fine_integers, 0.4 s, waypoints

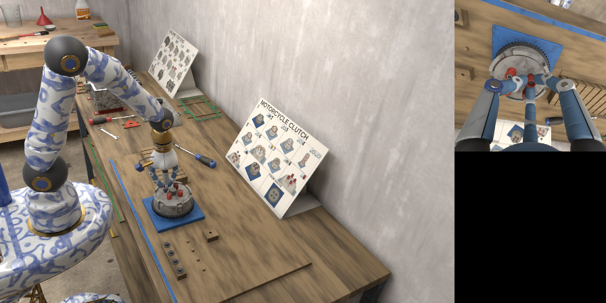R 398 -39 120, 2 -1 -100, 37 93 0, 11, tips 0 -13 146, 13 7 146, -11 7 146. Base. Camera -36 -923 919, 51 66 -56, 82 -57 7
39821,-3914,11971,5924,30606,-93,1110,0,-1295,14552,1276,703,14614,-1113,697,14566,0,0,0

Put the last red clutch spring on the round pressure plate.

39829,-3913,11380,5946,30567,12,0,50,-292,14002,-308,-117,13665,202,73,13770,82,-20,0
